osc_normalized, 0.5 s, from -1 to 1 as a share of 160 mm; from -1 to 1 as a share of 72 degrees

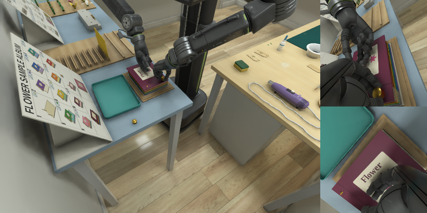R 447 167 886, 22 95 -22, -5 -21 -98, 18, tips 13 24 105, 20 55 105, 6 55 105, -8 34 56, -18 33 50. L 425 247 860, 0 2 -100, -24 97 2, 9, tips 11 -29 104, 21 -52 105, 5 -48 105, -9 -34 52, -17 -33 47. Base. Camera 836 664 1368, -44 -46 -77, -73 68 1

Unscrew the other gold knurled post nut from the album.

[0.000, 0.000, 0.000, 0.000, 0.000, 0.000, 0.44, 0.000, 0.000, 0.000, 0.000, 0.000, 0.000, 0.001, 0.006, -0.001, 0.000, 0.000, 0.000, 0.000, 0.000, 0.000, -0.007, -0.005, -0.003, 0.005, 0.002, 0.594, 1.00, 0.000, 0.000, 0.000, 0.000, 0.000, 0.000, 0.000, 0.000, 0.000, 0.001, 0.000, -0.008, -0.005, 0.000, -0.009, 0.000, 0.000, 0.000]
